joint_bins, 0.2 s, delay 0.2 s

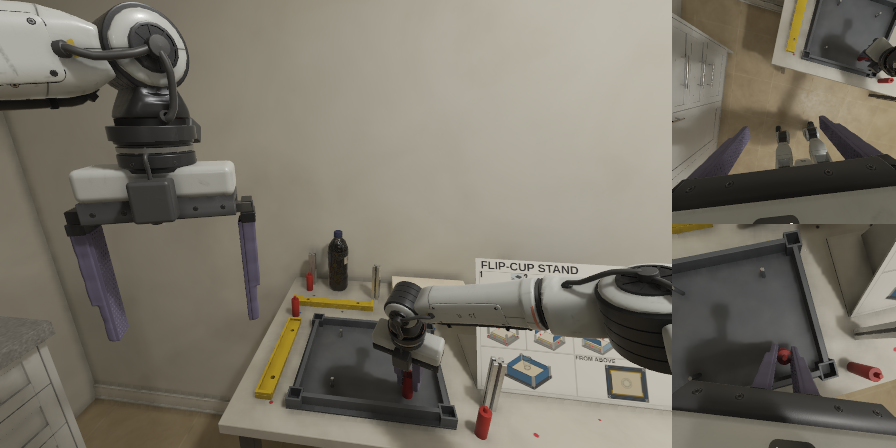R joints 93 33 -118 71 -98 64 -92, 616 -309 844, 22 -22 -95, -70 -71 0, 23. L joints 129 14 -106 71 -53 98 -126, 476 65 1182, 0 0 -100, 0 -100 0, 128. Torso joints 375. Base. Head -15 19. Camera 160 -23 1387, 91 -24 -33, -25 -97 0

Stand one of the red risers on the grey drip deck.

128 129 128 129 127 128 129 99 128 128 128 129 128 128 128 255 128 128 128 128 128 128
